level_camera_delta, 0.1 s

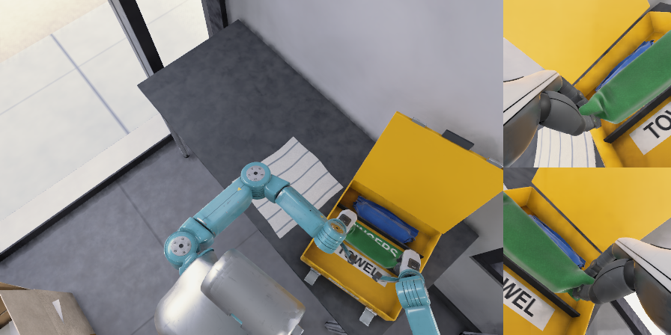R 419 1161 141, 0 100 0, 57 0 82, 0, tips 16 35 126, 21 49 125, 6 49 126. L 252 1161 264, 0 100 0, -63 0 -78, 0, tips 17 -38 125, 21 -53 126, 6 -46 125. Base. Camera 1339, -4 92 39, 100 4 0

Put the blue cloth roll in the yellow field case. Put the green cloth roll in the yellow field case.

R500500500t502535484i497478489m499489494 L500500500t502468485i498522489m499510494 B499496501
